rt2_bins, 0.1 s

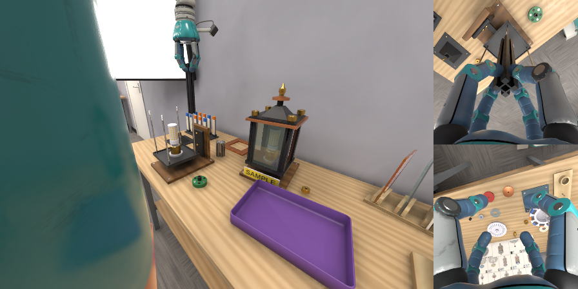R 274 -328 1151, 1 0 -100, 78 63 0, 60, tips 0 -36 123, 36 0 123, 0 37 123, -37 0 123. L 351 603 1163, 2 2 -100, 19 -98 -2, 11, tips 0 12 122, 12 0 122, 0 -12 122, -12 0 122. Base. Head 57 24. Camera 126 78 1129, 49 77 -41, 84 -54 0

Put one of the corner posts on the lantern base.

0 128 128 128 128 128 128 135 128 128 128 128 128 128 128 128 128 128 128 128 128 128 114 128 128 128 255 128 128 128 128 128 128 128 128 128 128 128 128 128 128 128 128 128
